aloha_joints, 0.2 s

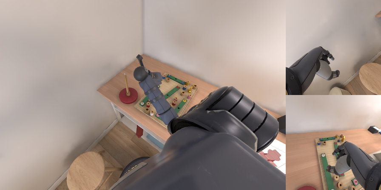R joints 9 11 4 112 -35 -110 102, 457 -429 187, 39 -18 -90, -42 -91 0, 27, tips 15 18 124, 15 75 126, 6 43 74, -10 40 66, -21 39 60. L joints 62 109 -110 135 -21 -27 102, 341 406 202, 26 0 -97, -97 0 -26, 26, tips 15 -18 124, 15 -75 126, 7 -44 74, -10 -40 66, -22 -39 60. Torso joints 825. Base. Head -40 54. Camera 106 -46 727, 45 -38 -81, -64 -77 0
[1.078, 1.910, -1.923, 2.359, -0.365, -0.474, 1.785, 0.27, 0.015, -0.018, 0.124, 0.015, -0.075, 0.126, 0.007, -0.044, 0.074, -0.010, -0.040, 0.066, -0.022, -0.039, 0.060, 0.159, 0.197, 0.078, 1.963, -0.607, -1.918, 1.783, 0.28, 0.015, 0.018, 0.124, 0.015, 0.075, 0.126, 0.006, 0.043, 0.074, -0.010, 0.040, 0.066, -0.021, 0.039, 0.060, 0.825, 0.000, 0.000, 0.000, -0.698, 0.942]

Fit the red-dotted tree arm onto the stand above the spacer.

[1.078, 1.910, -1.923, 2.360, -0.365, -0.475, 1.785, 0.27, 0.015, -0.019, 0.124, 0.015, -0.075, 0.126, 0.006, -0.044, 0.074, -0.010, -0.040, 0.066, -0.021, -0.039, 0.060, 0.181, 0.166, 0.151, 1.878, -0.695, -1.971, 1.904, 0.27, 0.015, 0.018, 0.124, 0.015, 0.076, 0.126, 0.006, 0.044, 0.074, -0.010, 0.041, 0.065, -0.021, 0.039, 0.060, 0.825, 0.000, 0.000, 0.000, -0.696, 0.941]
